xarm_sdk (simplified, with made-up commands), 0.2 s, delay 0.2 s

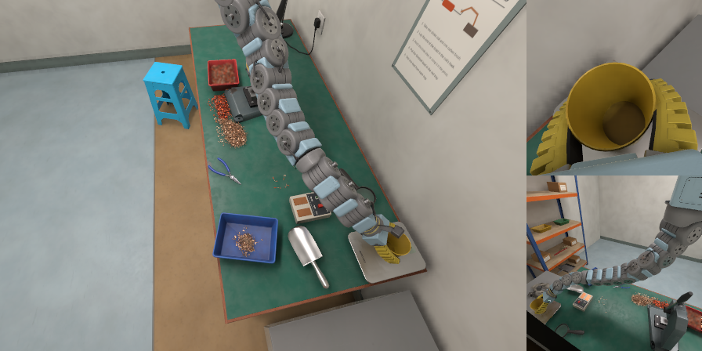R 692 520 86, 32 76 -57, 92 -39 0, 70. Base. Camera 894 75 844, -52 3 -85, 1 100 3
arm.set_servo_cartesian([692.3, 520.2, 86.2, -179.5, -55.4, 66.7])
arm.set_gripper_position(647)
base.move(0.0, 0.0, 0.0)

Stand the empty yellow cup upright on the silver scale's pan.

arm.set_servo_cartesian([692.6, 526.8, 64.9, -179.6, -54.9, 66.7])
arm.set_gripper_position(595)
base.move(-0.2, 0.0, 0.0)
